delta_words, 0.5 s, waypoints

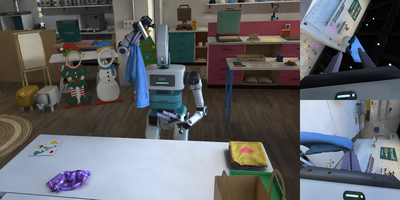R -133 295 1825, -40 47 -78, -38 -87 -32, 4. L 46 809 1849, -78 -53 -33, 59 -48 -64, 61. Base. Camera 1725, -1 35 94, 100 4 0

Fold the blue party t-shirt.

R left 1 up 2 near 5 cw 6 close 3 L left 6 up 12 near 8 tipaway 15 cw 8 tipleft 9 close 5 B500500500
